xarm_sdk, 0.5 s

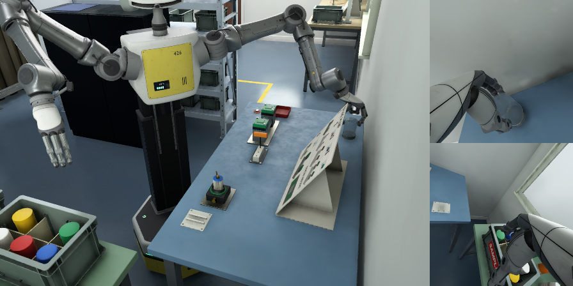R 478 -474 289, 0 0 -100, 100 0 0, 104, tips 9 -10 133, 25 112 135, 7 113 135, -11 113 131. L 502 716 76, 0 0 -100, -54 -84 0, 54, tips 13 -15 134, 26 -84 136, 6 -84 136, -11 -44 72. Base. Camera 1468 -424 841, -77 36 -53, 44 90 -4
right.set_servo_cartesian([477.7, -474.4, 288.9, -179.9, 0.0, 90.0])
right.set_gripper_position(850)
right.move_thumb(8.8, -10.0, 133.1)
right.move_index(24.9, 112.2, 134.9)
right.move_middle(6.5, 112.7, 135.3)
right.move_ring(-11.4, 113.1, 131.3)
left.set_servo_cartesian([502.2, 715.6, 76.5, 179.9, 0.0, -32.6])
left.set_gripper_position(439)
left.move_thumb(12.6, -14.6, 134.4)
left.move_index(25.6, -84.1, 135.6)
left.move_middle(6.3, -84.5, 136.2)
left.move_ring(-10.6, -43.5, 71.7)
base.move(0.0, 0.0, 0.0)

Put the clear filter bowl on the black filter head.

right.set_servo_cartesian([478.0, -474.1, 288.9, -179.8, -0.2, 90.0])
left.set_servo_cartesian([502.4, 714.4, 101.7, 179.9, 0.0, -32.6])
left.set_gripper_position(300)
left.move_thumb(14.9, -37.8, 130.1)
left.move_index(24.4, -72.2, 133.4)
left.move_middle(6.3, -71.5, 132.5)
left.move_ring(-10.6, -43.6, 66.3)
